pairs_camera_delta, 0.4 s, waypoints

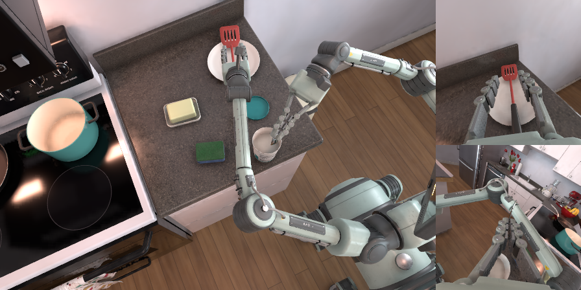R 154 -31 794, -55 83 7, -83 -55 5, 2. L 53 -324 1060, -3 -73 68, 99 -13 -9, 45. Camera 1007, -7 -37 -93

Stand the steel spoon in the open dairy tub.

R: position x=-4 y=+19 z=+81 rotation rx=+0.1 ry=+0.0 rz=-0.1 grip=-1 | L: position x=+0 y=+0 z=+0 rotation rx=-0.1 ry=+0.0 rz=+0.0
